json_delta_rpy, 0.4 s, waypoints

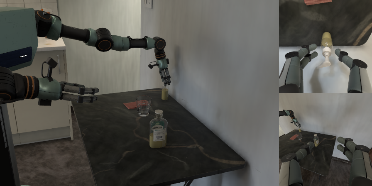R 618 -158 1125, 45 85 -27, 89 -45 5, 62, tips 0 -40 145, 12 39 147, -12 39 147. L 517 738 863, 17 13 -98, -65 76 -1, 47, tips 0 34 146, 12 -31 147, -12 -29 147. Camera 1106 -795 1427, -41 83 -36, 90 45 1

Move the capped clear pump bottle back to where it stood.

{"right": {"position": {"x": -0.2, "y": 0.3, "z": 0.1}, "rotation": {"roll": 0.5, "pitch": -0.1, "yaw": 0.2}, "grip": 0.50, "thumb": {"thumb_x": 0.0, "thumb_y": -0.5, "thumb_z": 0.2}, "index": {"index_x": 0.0, "index_y": 0.1, "index_z": 0.0}, "middle": {"middle_x": 0.0, "middle_y": 0.4, "middle_z": 0.1}}, "left": {"position": {"x": -0.2, "y": -0.1, "z": 3.4}, "rotation": {"roll": -0.5, "pitch": -0.1, "yaw": -0.7}, "grip": 0.53, "thumb": {"thumb_x": 0.0, "thumb_y": 8.5, "thumb_z": -0.1}, "index": {"index_x": 0.0, "index_y": -10.6, "index_z": -0.8}, "middle": {"middle_x": 0.0, "middle_y": -12.8, "middle_z": -0.2}}}
